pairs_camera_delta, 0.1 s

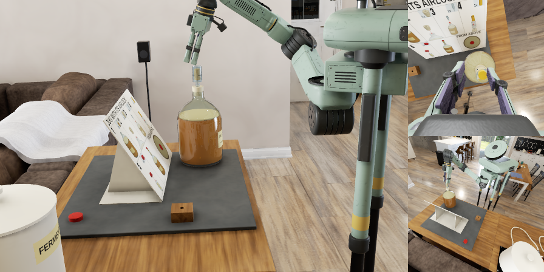R -38 -272 1601, -26 90 36, 20 -31 93, 44. Base. Camera 633, -4 -95 -31

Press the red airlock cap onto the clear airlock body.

position x=-30 y=+8 z=-23 rotation rx=+0.0 ry=+0.4 rz=+0.1 grip=+18 | base forward=+0 left=+0 turn_left=+0.0
